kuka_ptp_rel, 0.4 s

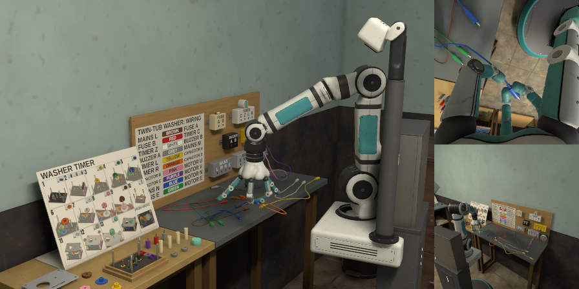R joints -24 -8 128 0 60 -111, 388 148 109, 0 0 -100, -71 70 0, 19, tips 0 -17 132, 111 -36 131, 11 14 133, -11 14 133, -111 -36 131. Torso joints 528. Base. Camera -268 1811 721, 42 -88 -22, -90 -43 0

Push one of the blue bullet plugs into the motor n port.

PTP_REL {A1 1.24, A2 0.15, A3 -1.58, A4 1.64, A5 1.99, A6 2.73}
GRIP(4.3)
SET_middle({middle_x -1.0, middle_y 0.0, middle_z 0.2})
SET_ring({ring_x 1.1, ring_y 0.1, ring_z 0.0})
